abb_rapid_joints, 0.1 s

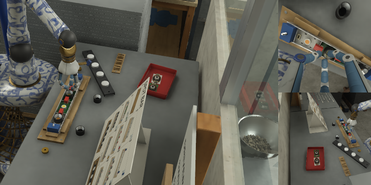R joints 62 -3 31 122 2 60 61, 338 -163 76, 1 0 -100, -7 -100 0, 18, tips 0 -17 146, 15 9 146, -15 9 147. Torso joints 408. Base. Camera 653 -1353 1110, 0 76 -65, 99 8 10
MoveAbsJ [62.3,-3.1,30.7,122.3,2.1,60.0,61.2], vmax, fine, tool0;
g_MoveTo 17.8;
Set_thumb [0.0,-16.7,146.3];
Set_index [14.8,8.7,146.3];
Set_middle [-14.6,8.6,146.5];
Set_torso [407.8];
Set_base [0.0,0.0,0.0];

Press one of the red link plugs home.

MoveAbsJ [63.5,-0.9,28.9,120.2,0.6,60.0,58.9], vmax, fine, tool0;
g_MoveTo 9.6;
Set_thumb [0.0,-12.7,146.3];
Set_index [11.5,7.0,146.3];
Set_middle [-10.6,5.6,146.5];
Set_base [-0.1,-0.1,0.0];
